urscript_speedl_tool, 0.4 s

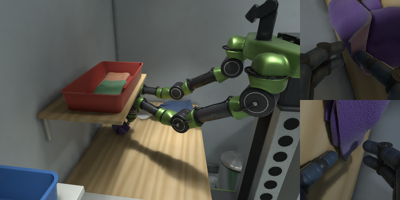R -235 770 1357, -71 63 -32, -57 -78 -27, 35, tips 0 -26 146, 12 26 147, -12 26 147. L -192 709 1179, -55 65 52, 47 76 -45, 13, tips 0 16 145, 12 -15 147, -12 -15 147. Base. Camera 806, 0 43 90, 100 0 0

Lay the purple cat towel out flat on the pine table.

speedl(in_tool([0.000, 0.000, 0.000, 0.00, 0.00, 0.00]), a=5) # right
rq_move(185) # right
set_thumb([0.000, 0.000, 0.000]) # right
set_index([0.000, 0.000, 0.000]) # right
set_middle([0.000, 0.000, 0.000]) # right
speedl(in_tool([0.000, 0.004, 0.006, 0.00, 0.00, 0.00]), a=5) # left
rq_move(255) # left
set_thumb([0.000, -0.015, 0.000]) # left
set_index([0.000, 0.015, 0.000]) # left
set_middle([0.000, 0.015, 0.000]) # left
set_base([0.000, 0.000, 0.000])
